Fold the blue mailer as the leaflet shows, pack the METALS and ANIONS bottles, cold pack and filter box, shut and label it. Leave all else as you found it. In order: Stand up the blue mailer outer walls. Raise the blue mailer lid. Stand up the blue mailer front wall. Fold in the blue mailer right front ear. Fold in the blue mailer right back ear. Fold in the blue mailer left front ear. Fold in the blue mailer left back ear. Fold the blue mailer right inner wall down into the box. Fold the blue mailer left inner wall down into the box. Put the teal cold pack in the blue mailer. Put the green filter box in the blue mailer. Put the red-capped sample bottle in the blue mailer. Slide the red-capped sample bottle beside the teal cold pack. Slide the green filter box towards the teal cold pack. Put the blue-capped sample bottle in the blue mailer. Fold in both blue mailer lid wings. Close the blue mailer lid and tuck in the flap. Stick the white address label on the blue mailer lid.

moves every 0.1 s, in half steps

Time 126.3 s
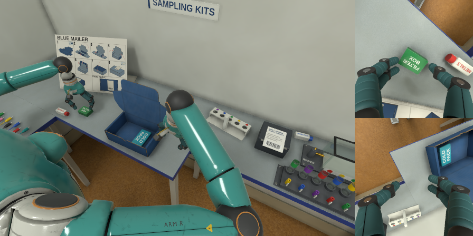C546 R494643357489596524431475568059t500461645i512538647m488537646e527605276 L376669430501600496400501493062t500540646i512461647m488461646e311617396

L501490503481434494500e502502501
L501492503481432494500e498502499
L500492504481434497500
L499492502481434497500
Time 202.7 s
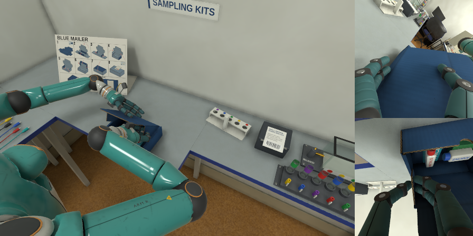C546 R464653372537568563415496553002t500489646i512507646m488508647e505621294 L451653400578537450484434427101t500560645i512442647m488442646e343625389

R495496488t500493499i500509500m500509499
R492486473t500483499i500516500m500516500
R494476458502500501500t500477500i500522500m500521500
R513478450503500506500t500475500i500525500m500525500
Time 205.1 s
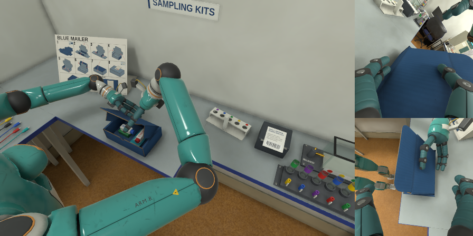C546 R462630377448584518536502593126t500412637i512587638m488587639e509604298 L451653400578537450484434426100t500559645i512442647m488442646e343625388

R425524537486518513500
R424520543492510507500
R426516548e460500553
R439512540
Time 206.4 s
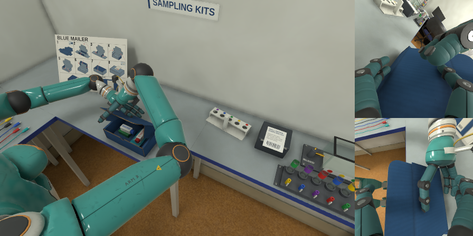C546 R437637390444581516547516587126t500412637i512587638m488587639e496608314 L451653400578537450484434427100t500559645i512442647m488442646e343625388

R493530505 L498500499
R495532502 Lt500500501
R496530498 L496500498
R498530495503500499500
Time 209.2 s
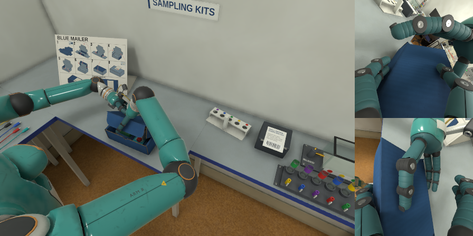C546 R446653398459580543547478586126t500412637i512587638m488587639e500616305 L450656401578533447481432429100t500558646i512443647m488439647e346627387

R516482509532500483500 L488518489517516489500i500499500m500502500
R511484501538500480500e524506465 L484522487525520484500t500499500i500501500m500503500
R500486491539500478500 L482526488531524481500t500498500i500502500
R491488484539500478500t500508505 L482530488536524481500i500503500m500505501
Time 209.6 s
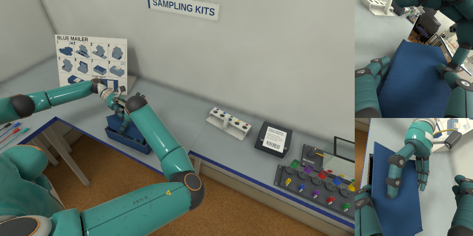C546 R447650397470572563542450576126t500409636i512587638m488587639e504618298 L448658400575533443465447423100t500558646i512443647m488438646e347628386

R488488484532500483500 L483524489531518485500
R492492486522500489500t500509505 L488518489522512489500t500500501i500500501m500504501
R498492495t500509505 L492514493512508495500t500502500i500499500m500503501
R502494501504500497500 Li500498500
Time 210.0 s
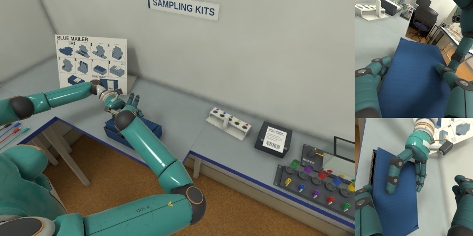C546 R444649394475563574537436567126t500410636i512587638m488587639e504623293 L446660399574536443454464419097t500556646i512444647m488438646e345630386

R504494505t500510506 Lt500502500i500499500m500504501
Lt500501500
Rt500511506 L500500500500500500500t500499500i500502500m500505501
hold
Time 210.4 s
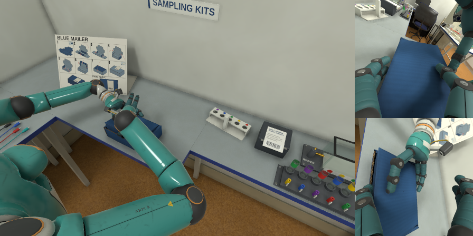C546 R444649394475563574537436567126t500411637i512587638m488587639e504623293 L446660399574536443455463419098t500556646i512443647m488438646e345629386

hold
hold
hold
L500500500500500500500
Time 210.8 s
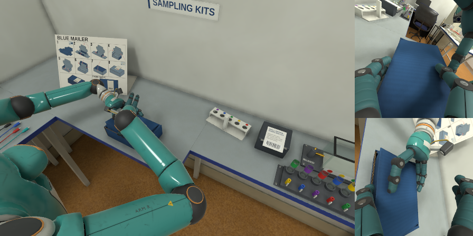C546 R444649394475563574537436567126t500412638i512587638m488587639e505623293 L446660399574536443455463419097t500555646i512445647m488437646e345629386

hold
hold
hold
R503494499504500497500t500506503i500498502m500497502 L498508492503502499500t500501500
R502492492t500501501i500490507m500489507 L497514489504504500500t500503500i500499500m500506501
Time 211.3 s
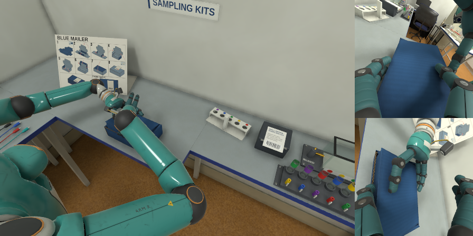C546 R444649394475563574537435567126t500413638i512587638m488587639e505623293 L446660400574535443455463419096t500554646i512445647m488437646e345629386

R503488481502504496500t500501500i500488507m500488507 L494514490506504501500t500505500i500497500m500504501
R509486471498510495500t500501500i500487506m500488505 L495514493508504498500t500507499i500494499m500502500
R528486461492522489500t500501500i500487503m500488502 L496514495515506494500m500501500
R551486453485536485500t500498499i500490501m500490501 L496512495521508491500t500505499
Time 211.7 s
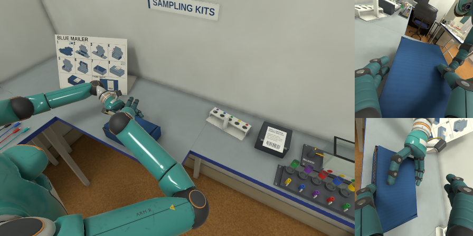C546 R446646389482564575538435565126t500414638i512574646m488573646e506623290 L445662398573537443452468418102t500560646i512441647m488439646e345630385

R567488448486546483500i500487501m500487501 L493512496524508490500
R575494446491552484500i500488500m500487500e508490493 L493512496522506489500
R576504444504556484500i500488500m500488500e505506482 L496512495519504490500
R575510446519558483500i500489500m500489500e498526474 L496508498515502494500
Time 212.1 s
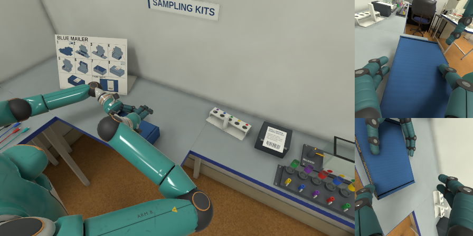C546 R464644376520568570553432550126t500411637i512557647m488556647e508621288 L444664397573541446446487417106t500563645i512439646m488439646e342632385

R573516446525560484500i500488500m500488500e490540472 L497498501505500498500
R572516448526560482500i500488500m500488500e486542476 L494490506499498502500
R571516450526558482500i500488500m500488500e484540480 L492476510494496503500
R573516454526554482500i500488500m500488500e487532477 L489466512494496506500t500499500
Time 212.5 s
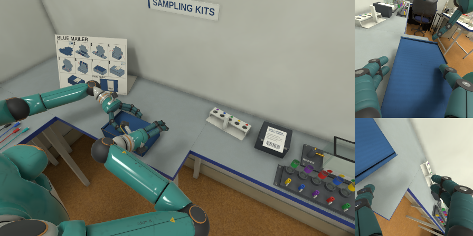C546 R481647364558550564557419510113t500411637i512543647m488542647e505630282 L443662398574541447447486416107t500563645i512439646m488439646e340631386

R581514465520538479500i500488500m500488500e505512466 L476468510511504506500
R590512481512516477500i500488500m500488500e524486452 L466470509530514503500
R597510498504496477500i500488500m500488500e540460435 L458476506546522500500
R603506511499480477500t500519508i500498499m500498499e546440429 L452476508556528499500
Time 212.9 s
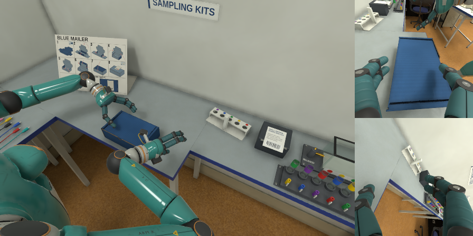C546 R498649359574534558546411493101t500411637i512530647m488529647e510627272 L437656400569551449443497418106t500562645i512439646m488439646e333624389

R606504515497474473500t500536510i500493498m500493498e542430427 L448478508558530498500
R605510512494472474500t500526506i500496500m500497500e531436435 L449482506558528498500
R606504515496472475500t500521501e524438444 L450474512559528496500
R606508515496472475500t500518499e516450459 L449482513557530499500
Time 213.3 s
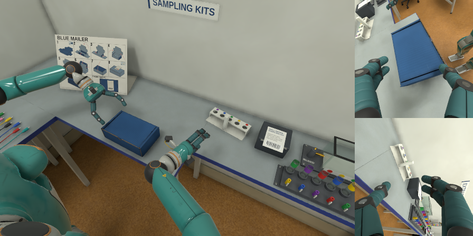C546 R524650363566520572526403503063t500443646i512523646m488523646e517613258 L424652402560572465426535443106t500562645i512439646m488439646e321616392

R607504517496474475500t500517500 L449482522556532501500
R600506514495476477500t500514500 L449486531555532503500
R577504510496480482500t500512500 L446492544553534506500
R552504506497486489500t500512500 L444496552553536511500
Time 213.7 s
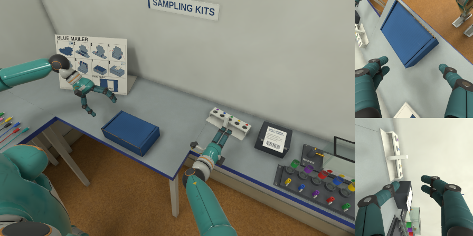C546 R545651366555512583507401509043t500463646i512523647m488523646e518608253 L412649409553584485415550482106t500562645i512439646m488439646e313609392

R528502504498492495500t500512500 L444496556552538513500
Rt500504499i500497499m500496499 L444496556552538513500
Rt500512496i500490497m500489497 L446496553551536512500
Rt500502500i500499500m500499500 L448496549549534511500
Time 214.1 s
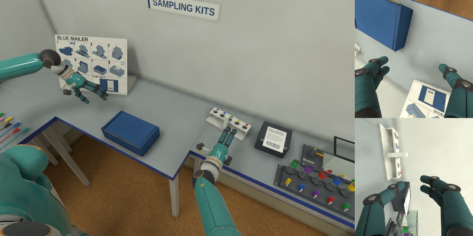C546 R548651367552511585505401510028t500474644i512519645m488519645e518608252 L400648422544590506412541526106t500562645i512439646m488439646e306603391

Rt500509498i500496499m500496499 L460496540538528509500
Rt500499502i500506502m500506502 L474496527526518507500
L488498514514510503500
hold
